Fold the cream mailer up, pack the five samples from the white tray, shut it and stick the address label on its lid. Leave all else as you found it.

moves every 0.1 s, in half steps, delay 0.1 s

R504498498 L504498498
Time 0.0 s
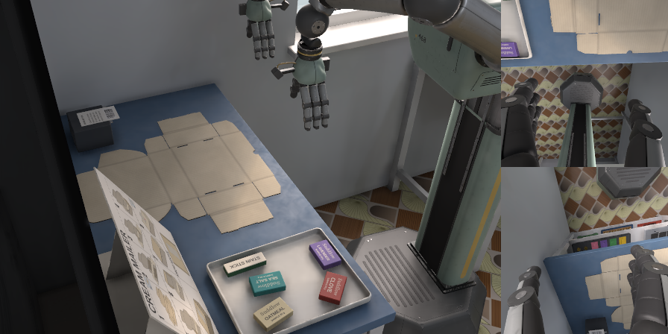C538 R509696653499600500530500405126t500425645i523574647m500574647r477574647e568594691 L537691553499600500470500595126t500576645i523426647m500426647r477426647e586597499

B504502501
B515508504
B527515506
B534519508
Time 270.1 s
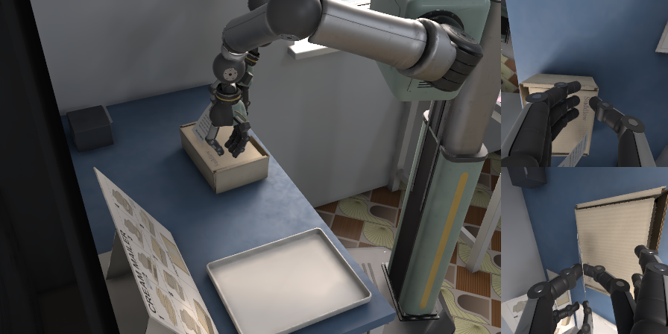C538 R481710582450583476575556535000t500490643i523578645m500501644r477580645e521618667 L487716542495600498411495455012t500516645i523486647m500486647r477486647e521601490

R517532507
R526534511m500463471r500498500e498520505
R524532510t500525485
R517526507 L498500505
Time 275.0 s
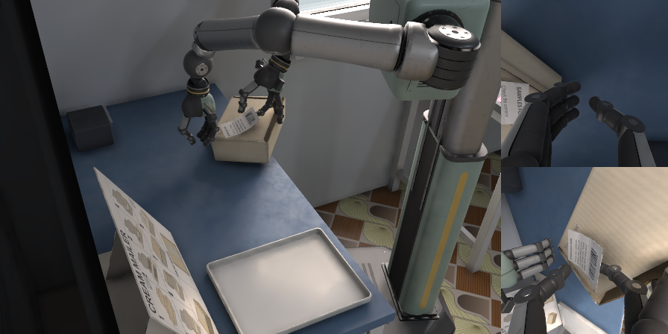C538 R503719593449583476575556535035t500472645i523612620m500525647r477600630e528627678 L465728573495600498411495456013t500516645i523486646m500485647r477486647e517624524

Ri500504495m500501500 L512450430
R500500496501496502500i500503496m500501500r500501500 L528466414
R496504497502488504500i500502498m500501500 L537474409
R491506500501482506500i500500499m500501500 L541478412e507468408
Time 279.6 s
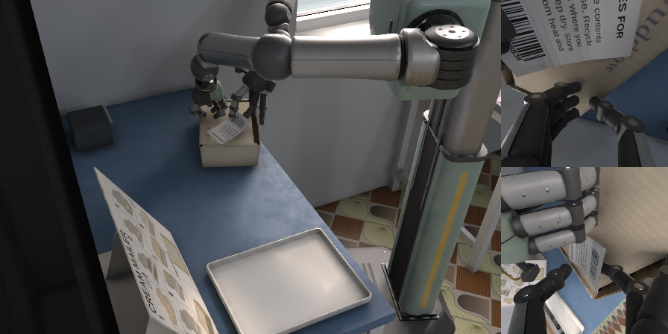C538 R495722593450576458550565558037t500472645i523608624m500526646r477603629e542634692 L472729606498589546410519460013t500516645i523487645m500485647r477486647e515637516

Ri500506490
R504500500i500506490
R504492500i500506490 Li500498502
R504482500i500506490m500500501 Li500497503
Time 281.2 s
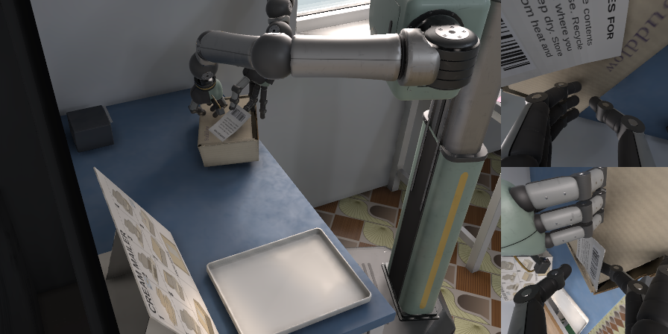C538 R495716593453575454550566556037t500472645i523606626m500526646r477603629e545631694 L471728606499589546410520460013t500516645i523486646m500485647r477486647e515636517

R503498501500496487500i500508488 L505520497499500498500
R503498501500494487500i500508488 Li500494504
R501500502500494484500i500508488 L505520497
R498500501500494484500i500507489 L505520497500500500500
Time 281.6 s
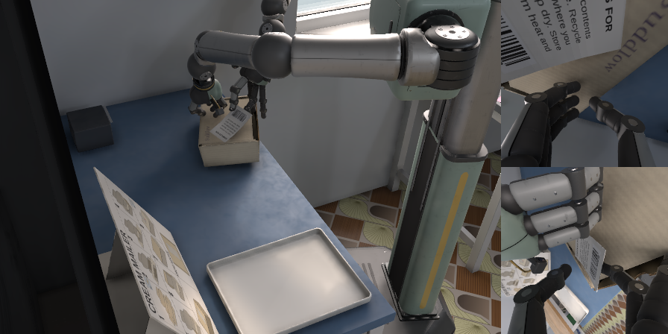C538 R495717593461577449553563556037t500472645i523610621m500526646r477603629e546630695 L472729606501589545411521460013t500516645i523482648m500485647r477486647e516637518

R497502499498494488500i500497503 L503514496i500499501
R499504498496494489500i500493508m500500501 L503516496500500500500
R498504501496494489500i500493508 Li500500501
R499504498496494489500 L504516498500500500500i500501500
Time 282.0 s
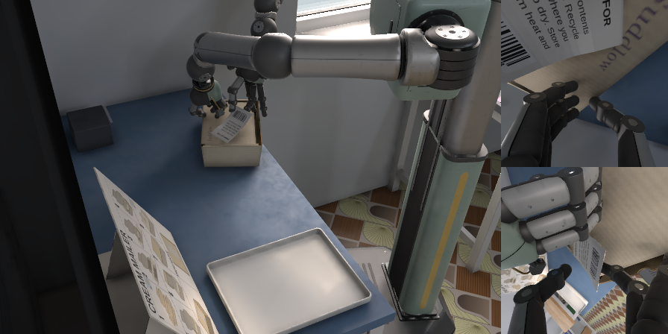C538 R495718593471579446556560557037t500472645i523605627m500527647r477603629e545629694 L472730606502589546411523460013t500516645i523482648m500485647r477486647e516637518

R497502499496494489500 Lt500501500i500502500
R500502500 L504516498i500503500
Li500504500
Lt500502501i500505500
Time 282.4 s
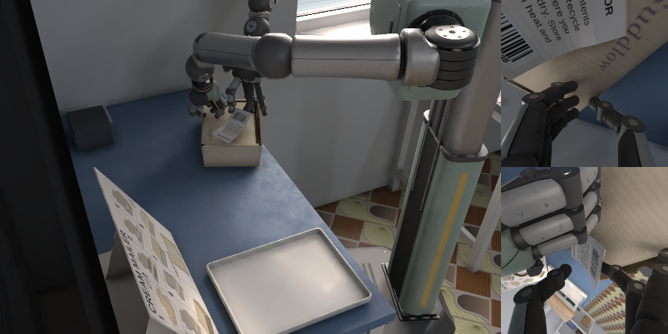C538 R495718593476579443558558557037t500472645i523601630m500527647r477603629e545629694 L471730606503589546411524460013t500515644i523481647m500485647r477486647e516638519

Li500506500
hold
Li500507499
R499500498m500500499 Lt500502501i500508499
hold
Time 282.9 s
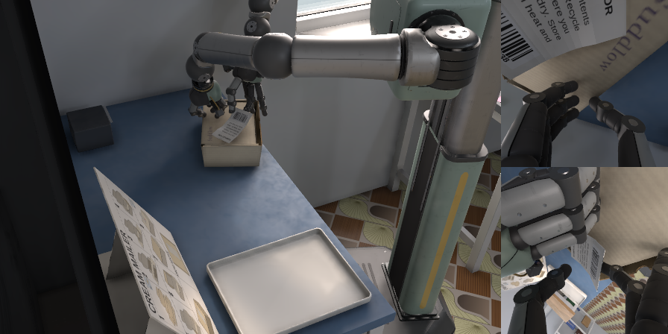C538 R495718593476579444558558557037t500472645i523601630m500527647r477603629e545629694 L472730606503589546411524460013t500516644i523482648m500485647r477486647e516638519

R499500498 Li500509498
Li500509498
R500500500 Li500510498
Lt500502502i500511498
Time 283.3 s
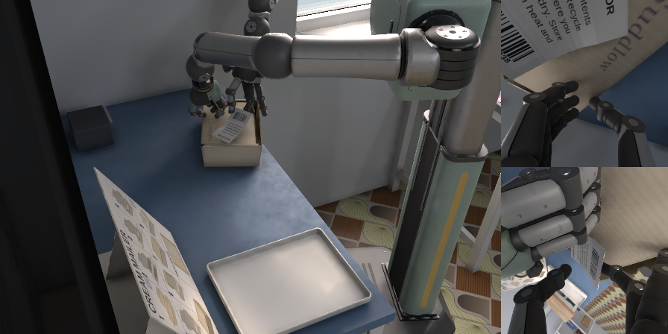C538 R494718593476579444558558557037t500472645i523601630m500526646r477603629e544629694 L472730606503589546411524460013t500516645i523482648m500485647r477486647e516638519

R501492502 L503510496i500511497
R505480504 L501502497i500512497
R505478509501508502500m500501501 L498488496
R504490511504520503500 L494472497
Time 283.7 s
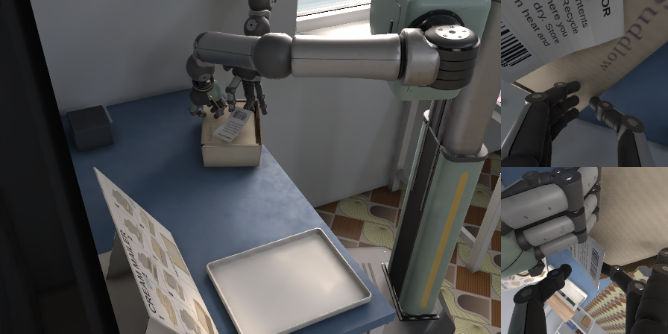C538 R495716594476579444558558557037t500472645i523601630m500526646r477603629e547629695 L472729606503589545411523460013t500516645i523489646m500485647r477486647e516637518

R504498511506530503500 L493466499501506502500t500501500i500498500
R504502511509532504500 L498476501505516502500t500499499i500494501
R502504512509532504500m500499500e484494491 L499486503507524501500i500493502
R500504513509532504500 L497492504505526502500i500495501
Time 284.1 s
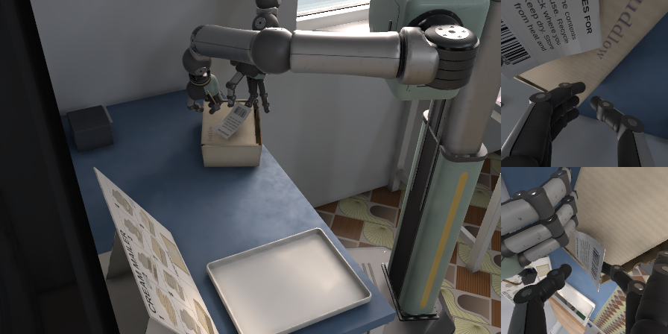C538 R495716598463581454568557546038t500472645i523601630m500528647r477603629e547628695 L470724607506588547408523468014t500517646i523490646m500485647r477486647e516634520

R500504513509532504500 L497492504506526503500
R502504512509534504500 L500492504508526502500
R502502512509534504500 L501492502508524502500i500499500
R502502512510532506500 L501492502506524503500
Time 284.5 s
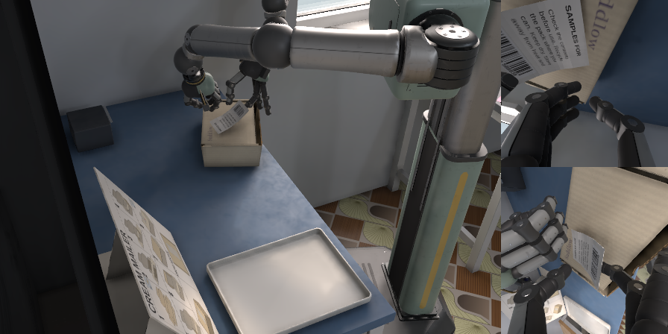C538 R494717601451582470576557531037t500472645i523601630m500527647r477603629e541627691 L469723608514586550404523487014t500516645i523486646m500485647r477486647e517634525

R503504514510532506500m500499499 L501492502505518502500
R503504514509532504500 L503496501503508501500
R501500511506526503500
R502498504504514503500
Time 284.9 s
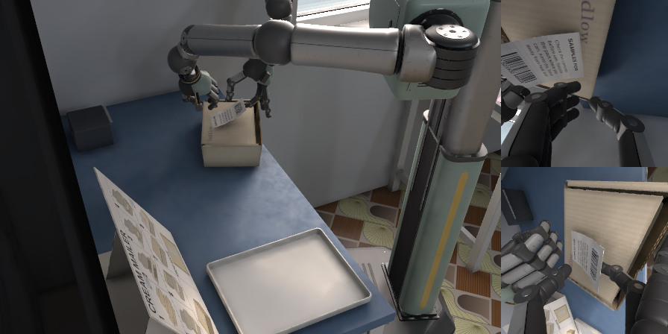C538 R494718605443581487580558516036t500472645i523601630m500526646r477603629e531625682 L469722609518584550403522498014t500516645i523486646m500485647r477486647e518634528

L504498498500500500500
hold
hold
hold
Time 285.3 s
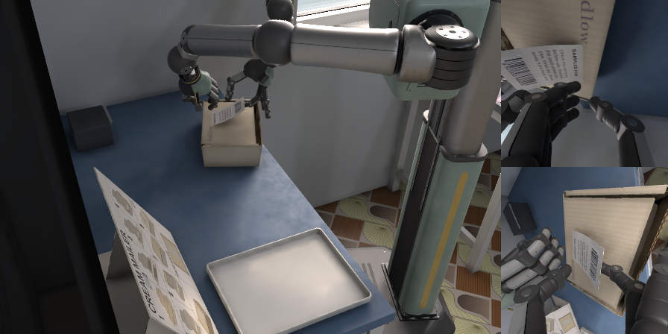C538 R494718606442581490580559514036t500472645i523601630m500526646r477603629e530625680 L469722609519584550403522499014t500516645i523486646m500485647r477486647e518634528

Rm500501501
R502498495 L504500495
hold
hold
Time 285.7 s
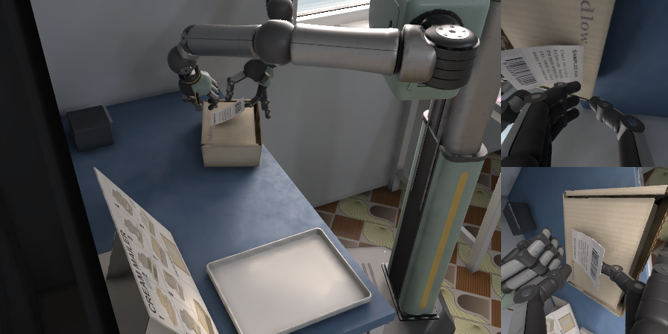C538 R494718605442581490580559514037t500472645i523601630m500527647r477603629e529625680 L469722609519584550403522498014t500516645i523486646m500485647r477486647e518634528

R504498498
hold
L504498495
hold
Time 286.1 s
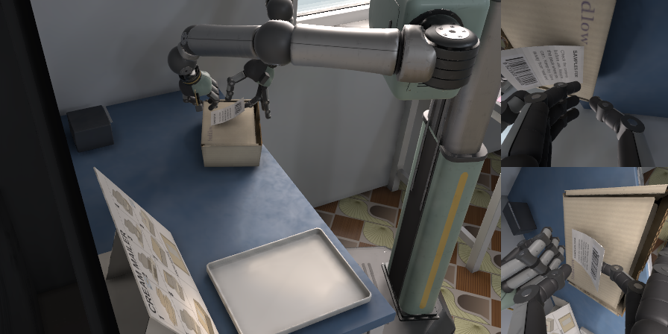C538 R494718605442581490580559514037t500472645i523601630m500527647r477603629e529625680 L469722609519584550403522498014t500516645i523486646m500485647r477486647e518634527

R504508498e497502499
R506518499501500502500
R506520499500500504500 L509506500
R507520501m500500499 L515514499
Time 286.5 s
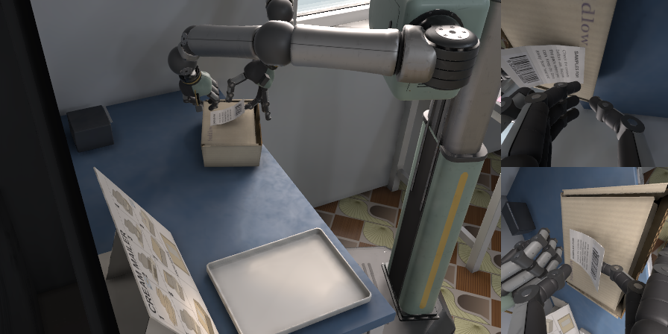C538 R495721605442581490579559514037t500472645i523601630m500527647r477603629e529627679 L469722609518584550403522498014t500516645i523486646m500485647r477486647e517635527

R507520501499500503500 L520518498
R506520499500500504500 L517518498
L512518498
R504502498 L505520497
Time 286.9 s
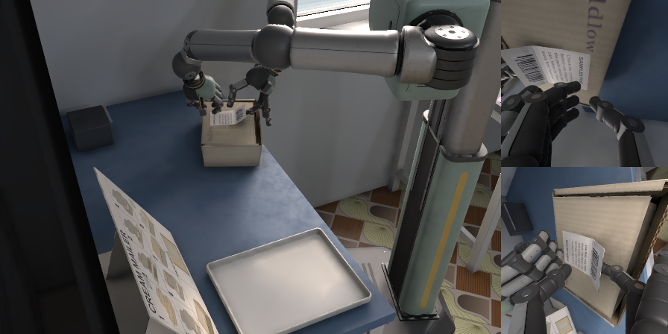C538 R495726606440579490578561514037t500472645i523601630m500527646r477603629e530631681 L473727609519584550403522499014t500516645i523486646m500485647r477486647e517637525

L504520498
L504518498
L505518497i500500501
Rm500500501
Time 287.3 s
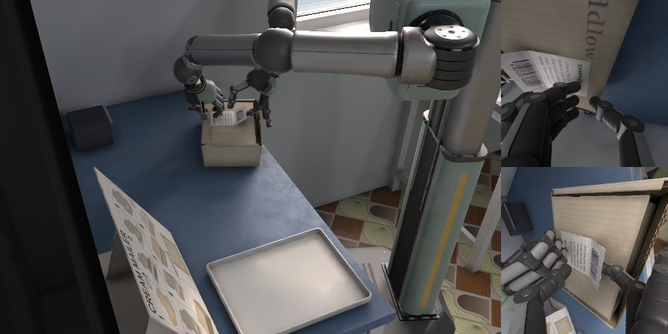C538 R496725606439579490578562514037t500472645i523601630m500527646r477603629e530631681 L473729609519584550403522499014t500516645i523485645m500485647r477486647e518639527

hold
L503514496
Rm500499500 Li500499503
hold
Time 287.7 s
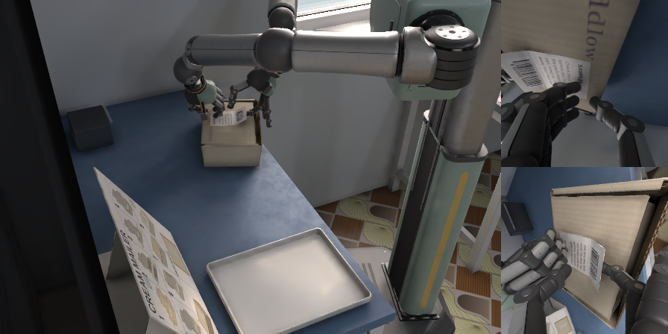C538 R496726606439579490578561514038t500472645i523601630m500527647r477603629e530631681 L473729609519584550403523499014t500516645i523485645m500485647r477486647e518639528

Li500500503
Li500500503
hold
hold
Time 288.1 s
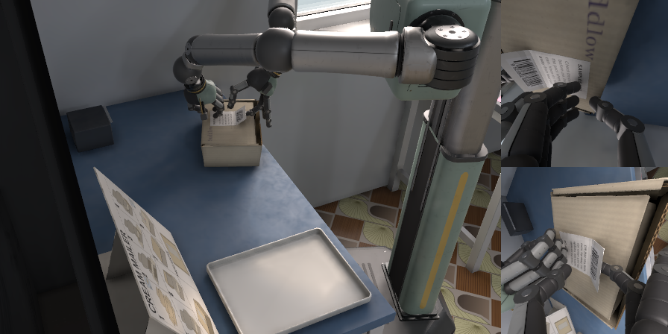C538 R496726606439579490578562514037t500472645i523601630m500527647r477603629e530631681 L473729609519584550403523498014t500516645i523486646m500485647r477486647e518639528

R500498500 Li500499503
hold
hold
R509498500
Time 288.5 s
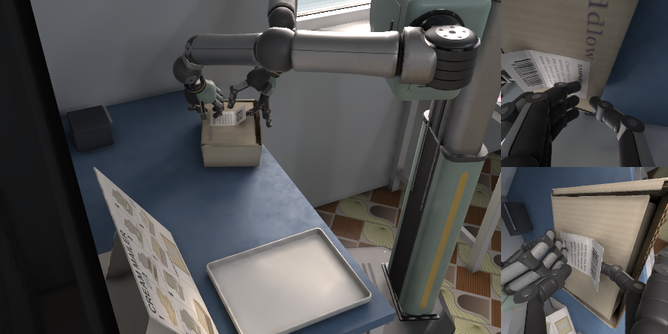C538 R495725606439579490578562514037t500472645i523601630m500526647r477603629e530631681 L473729609519584550403523498014t500516645i523486647m500485647r477486647e518639528

R516498500
R522498499m500500499
R527496499
R527496499
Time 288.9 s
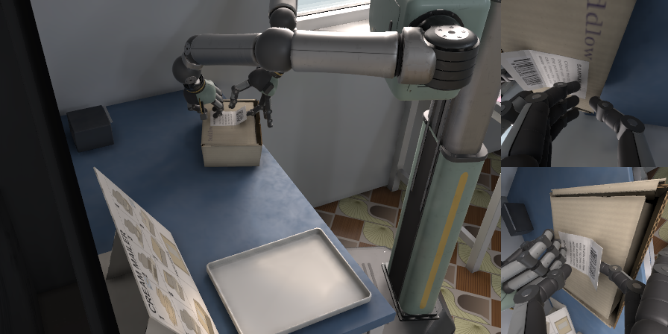C538 R498726606439579490577562514036t500472645i523601630m500525648r477603629e530632681 L472729609520584550403523498014t500516645i523482648m500485647r477486647e518638528

R525496500m500501498 Li500504500
R520496498 Li500507499
Li500511498
Rm500502498 Li500513497
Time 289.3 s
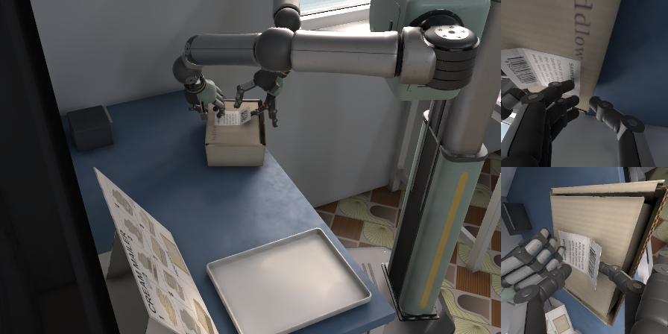C538 R501726606439578490577562514036t500472645i523601630m500525647r477603629e530632681 L473729609520584550403524498014t500516645i523476649m500485647r477486647e518639528

Li500515497
Li500516496
Rm500502499 L498518496i500517496
L494520497i500519495
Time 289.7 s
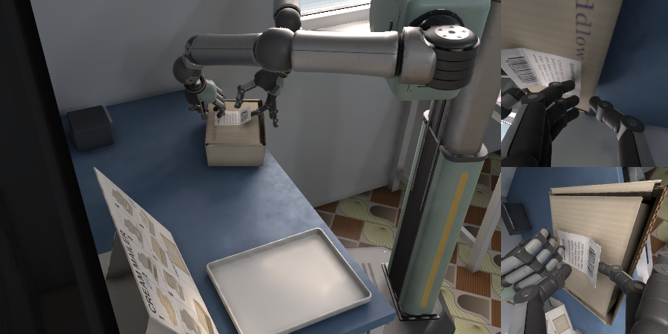C538 R501725606439578490577562514036t500472645i523601630m500526646r477603629e530632681 L473729609520584550403524499014t500516645i523477649m500485647r477486647e518639528

R511494499 Li500520494
R511494499m500500501 Li500522494
R511496499 Li500523493
R511496499m500499501 L494520497i500524492
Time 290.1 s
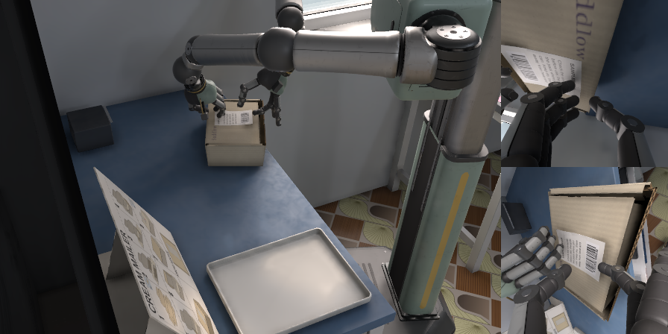C538 R504724606439579490577562514038t500472645i523601630m500527646r477603629e530632680 L473729609521584550403525499014t500516645i523478648m500485647r477486647e518640529

Li500526492
Li500527491
Li500528490
Li500529490
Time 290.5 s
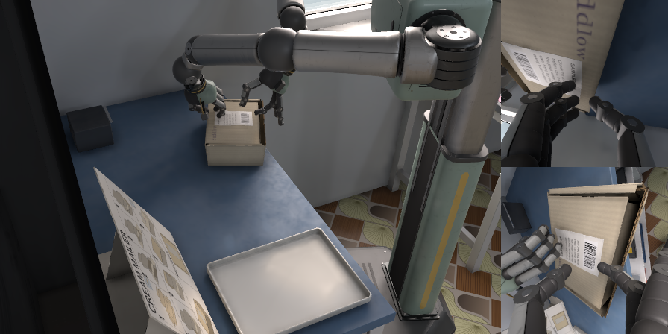C538 R505724606439579490578562514037t500472645i523601630m500527646r477603629e529632680 L473729609521584550403525499014t500516645i523478648m500485647r477486647e519640530

L493520495i500530489
Li500531488
Li500532488
R497502499 Li500527489
Li500520493
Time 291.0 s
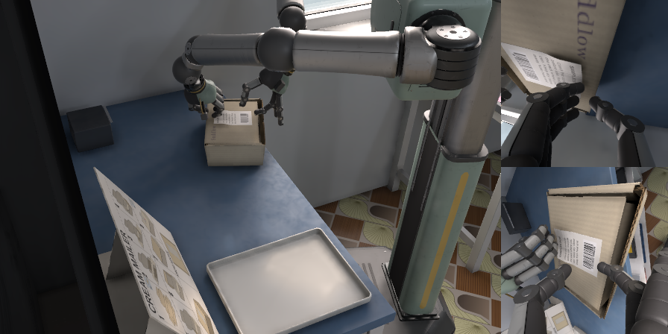C538 R504724606439579490578562514037t500472645i523601630m500526646r477603629e529632680 L473729609520584550403524498014t500516645i523498640m500485647r477486647e518640529

Li500511497
Li500503502
Li500498504
R491500496500502500500 L495498491i500495506
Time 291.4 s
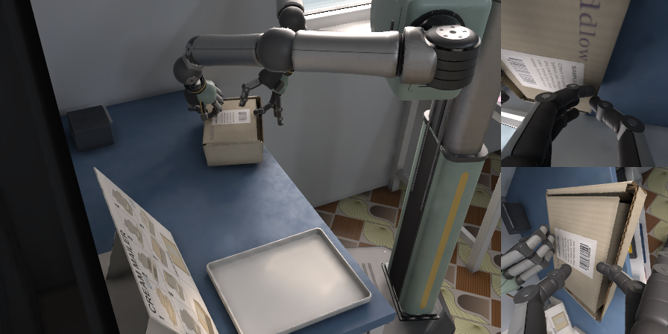C538 R504724606439579490578561514036t500472645i523601630m500525646r477603629e529632680 L472730609519585550403523498014t500516645i523504637m500485647r477486647e518639529

R476498493500506500500m500502500e481490478 L492466486i500493506
R462496489500508500500e478488473 L493444465499498503500t500503500i500489506m500498500r500497500
R457496484e483488477 L499436432494492506500t500506500i500482504m500495500r500494500
R457498480e491494487 L509444408490486507500t500509500i500480503m500491500r500491500e489442397
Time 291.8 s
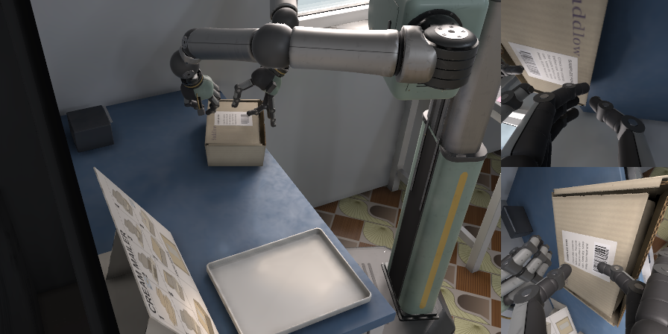C538 R496725605439579492579561511037t500472645i523601630m500527646r477603629e525630675 L470721601515586548402520495017t500518645i523493645m500483647r477484646e515631517

R459498475501494502500 L511448403489486508500t500511499i500480501m500489499r500489500
R459498470501486502500i500499501 L509452404489486508500t500512500i500483501m500488500r500488500
R459500470500482500500 L515464406488486507500
R459498466498482501500 L518468404486486508500t500506500m500495500
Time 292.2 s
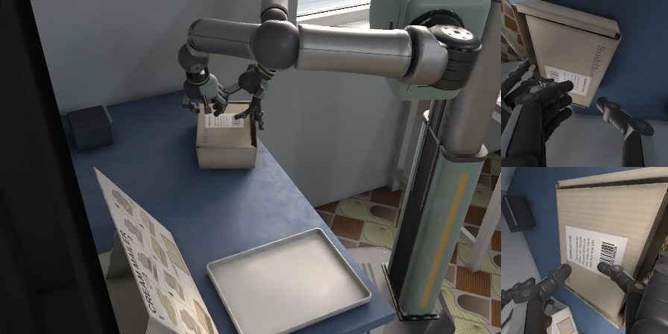C538 R487724599440579488577561517037t500472645i523602629m500527646r477603629e525629675 L472711581504591542402513482041t500530645i523472647m500471647r477471647e516620495

R459498463498482501500 L523472401486486508500i500497500
R463498461498482501500 L530474400488486507500e526462422
R463496461498484501500 L533476398488486507500
R475498470500488500500 L533478402486486508500
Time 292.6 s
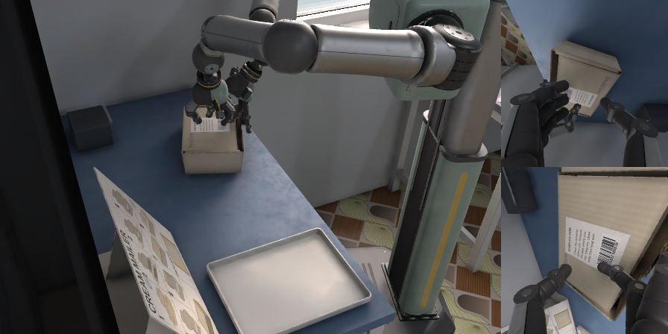C538 R478724591442579480574561527038t500472645i523602629m500527646r477603629e524630673 L477705559494594533404504471045t500532645i523469647m500469647r477469647e522611476

R488498486i500499500 L533480402486486508500
R505488502 L533480402486486508500
R524466510i500498501e509478513 L533478402486486508500e542474439
R526444511i500502498e512464514 L525482425489490506500e533478457
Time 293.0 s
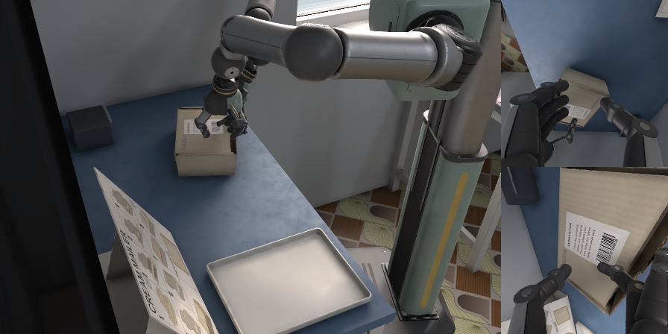C538 R478721590443579479574561529038t500472645i523598633m500527646r477603629e524627673 L484701537485596522408495461046t500532645i523469647m500469647r477469647e531606461

R516428505i500502498e508456507 L514490463
R483438493504498491500i500505495e492454481
R439466481511496474500i500502498e469454444
R411486471516496462500i500505495
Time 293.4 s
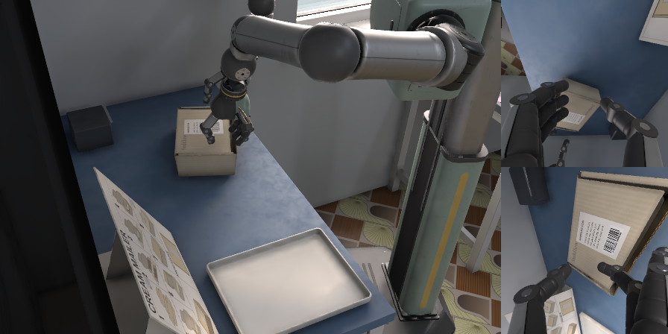C538 R475710589450584480578554532038t500472645i523597634m500527646r477603629e523617670 L485700533484597520409493459046t500532645i523469647m500469647r477469647e533604459

R406490465519496455500
R432490471513498466500
R473492483
R500496500501500497500
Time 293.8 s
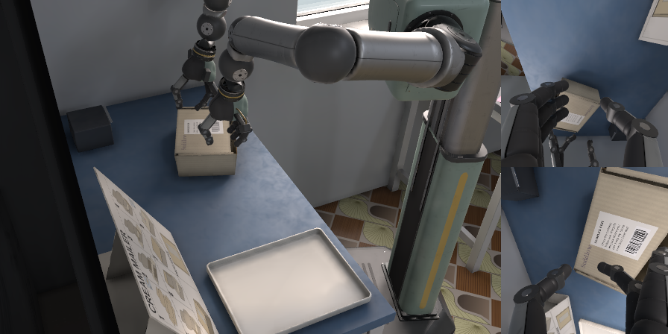C538 R460709583472595488587531537038t500472645i523598633m500527646r477602629e516614654 L485700532484597520409493459046t500532645i523469647m500469647r477469647e533604459

hold
hold
R500500500
hold
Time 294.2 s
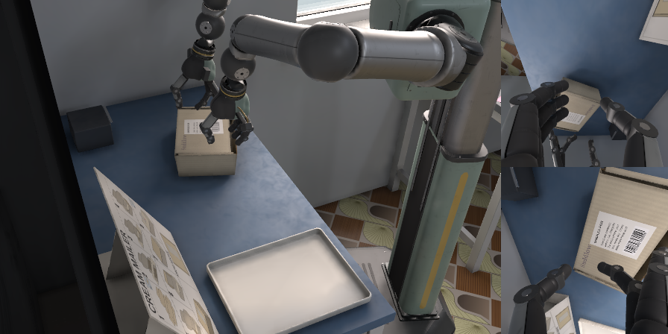C538 R461708584472595488587531538038t500472645i523598633m500527646r477602629e515614653 L485700533484597519409493459046t500532645i523469647m500469647r477469647e533604459

L498500501
L499500503
hold
hold
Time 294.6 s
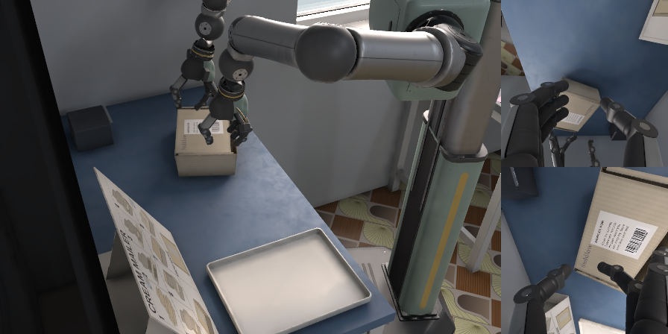C538 R460708584472595488587531538038t500472645i523598633m500527646r477602629e515614653 L485700533484597520409493459046t500532645i523469647m500469647r477469647e533605459

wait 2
Rt500494502i500501498m500505502r500497502
Rt500480505i500493505m500520504r500488509
Rt500464503i500483510m500531503r500482513
Rt500459499i500484509m500540499r500476514
